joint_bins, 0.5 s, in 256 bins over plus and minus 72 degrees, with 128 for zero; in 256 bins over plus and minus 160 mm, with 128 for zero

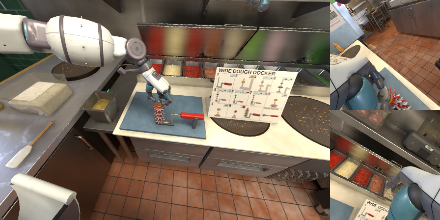R joints 111 35 -52 102 68 -111 54, 682 -124 1461, 0 0 -100, 100 0 0, 119, tips 21 -14 152, 30 130 154, 6 130 155. L joints 126 55 -121 112 130 -52 -62, 564 156 1083, -2 0 -100, 16 99 0, 18, tips 24 -32 133, 25 -85 135, 9 -54 93. Torso joints 527. Base. Head 14 48. Camera 155 21 1501, 65 17 -74, 25 -97 0

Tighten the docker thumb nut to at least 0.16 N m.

128 128 128 128 128 128 128 255 128 128 128 128 128 128 128 128 128 152 128 100 146 86 163 212 38 128 128 128 128 128 128 128 128 128 128 128 128 128 128 128
